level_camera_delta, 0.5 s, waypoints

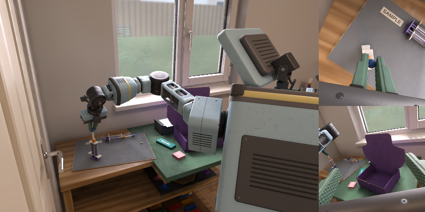R 583 305 992, -83 7 56, 56 4 83, 110. L -326 498 981, -26 91 33, 78 0 62, 13. Base. Camera 1484, 0 36 93, 100 -1 0

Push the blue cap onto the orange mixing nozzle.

R497500501500500500500 L500512501499500498487 B500500500
